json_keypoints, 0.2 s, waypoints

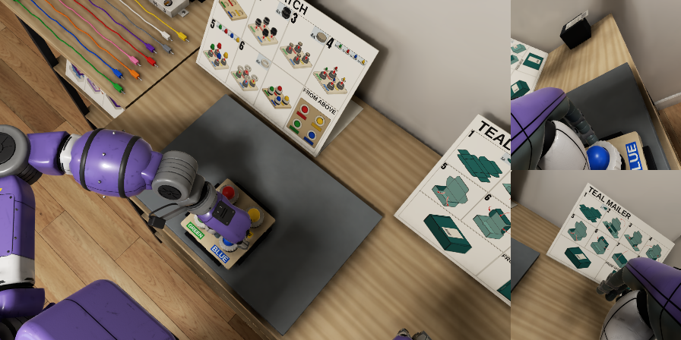R 500 -180 269, 0 0 -100, 100 0 0, 96, tips 15 -12 123, 21 106 124, 4 106 125, -13 107 122. L 471 158 70, 1 0 -100, -40 91 0, 25, tips 16 -18 124, 15 -71 125, 6 -45 63, -10 -43 56. Base. Camera 350 -79 987, 26 33 -91, 77 -63 0
{"right": {"points": [499.7, -179.8, 388.7, 441.8, -179.8, 268.6, 557.8, -179.8, 268.8], "thumb": [14.9, -12.0, 123.1], "index": [21.1, 105.6, 124.2], "middle": [3.9, 106.3, 125.3], "ring": [-12.6, 106.7, 121.6]}, "left": {"points": [470.7, 157.6, 189.8, 462.4, 178.4, 69.7, 480.6, 137.2, 69.8], "thumb": [15.6, -17.9, 124.3], "index": [14.5, -71.1, 125.3], "middle": [6.4, -44.9, 63.0], "ring": [-10.3, -43.1, 55.6]}, "base": [0.0, 0.0, 0.000]}

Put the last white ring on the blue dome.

{"right": {"points": [500.0, -180.2, 388.7, 442.2, -180.2, 268.6, 558.2, -180.3, 268.7]}, "left": {"points": [470.2, 156.5, 188.9, 471.4, 171.4, 69.0, 470.3, 141.7, 68.9], "thumb": [14.4, -29.9, 122.2], "index": [16.1, -59.4, 123.3], "middle": [6.4, -45.3, 63.0], "ring": [-10.8, -43.4, 55.2]}, "base": [0.1, 0.1, 0.000]}
